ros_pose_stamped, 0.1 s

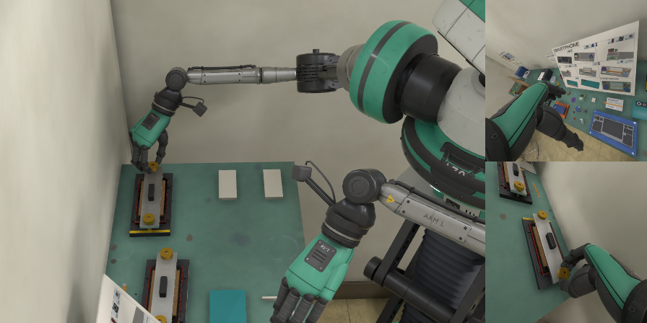R 255 -681 56, 0 0 -100, 100 -2 0, 21, tips 13 31 124, 23 67 125, 6 67 125, -10 40 62, -21 39 56. L 489 -37 314, 0 0 -100, -100 0 0, 96, tips 15 12 123, 21 -106 124, 4 -106 125, -13 -107 122, -28 -104 102. Base. Camera 1017 326 1183, -54 -51 -67, -68 73 1
right_pose: {position: {x: 0.2555, y: -0.6805, z: 0.0561}, orientation: {x: 0.714, y: 0.700, z: -0.001, w: 0.000}}
right_gripper: {position: 0.0213}
right_thumb: {thumb_x: 0.0130, thumb_y: 0.0305, thumb_z: 0.1237}
right_index: {index_x: 0.0233, index_y: 0.0671, index_z: 0.1251}
right_middle: {middle_x: 0.0062, middle_y: 0.0667, middle_z: 0.1247}
right_ring: {ring_x: -0.0095, ring_y: 0.0404, ring_z: 0.0624}
right_little: {little_x: -0.0209, little_y: 0.0394, little_z: 0.0561}
left_pose: {position: {x: 0.4893, y: -0.0366, z: 0.3139}, orientation: {x: -0.708, y: 0.707, z: 0.000, w: 0.000}}
left_gripper: {position: 0.0960}
left_thumb: {thumb_x: 0.0150, thumb_y: 0.0120, thumb_z: 0.1231}
left_index: {index_x: 0.0211, index_y: -0.1056, index_z: 0.1242}
left_middle: {middle_x: 0.0040, middle_y: -0.1062, middle_z: 0.1253}
left_ring: {ring_x: -0.0126, ring_y: -0.1069, ring_z: 0.1215}
left_little: {little_x: -0.0281, little_y: -0.1044, little_z: 0.1022}
base: {forward: 0.0000, left: 0.0000, turn_left: 0.000}

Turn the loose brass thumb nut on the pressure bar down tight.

right_pose: {position: {x: 0.2572, y: -0.6793, z: 0.0567}, orientation: {x: 0.858, y: 0.514, z: 0.003, w: 0.004}}
right_gripper: {position: 0.0062}
right_thumb: {thumb_x: 0.0170, thumb_y: 0.0375, thumb_z: 0.1227}
right_index: {index_x: 0.0233, index_y: 0.0621, index_z: 0.1241}
right_middle: {middle_x: 0.0062, middle_y: 0.0627, middle_z: 0.1237}
right_ring: {ring_x: -0.0096, ring_y: 0.0404, ring_z: 0.0598}
right_little: {little_x: -0.0200, little_y: 0.0402, little_z: 0.0545}
left_pose: {position: {x: 0.4903, y: -0.0365, z: 0.3136}, orientation: {x: -0.708, y: 0.707, z: 0.000, w: 0.000}}
base: {forward: -0.0001, left: 0.0000, turn_left: 0.000}
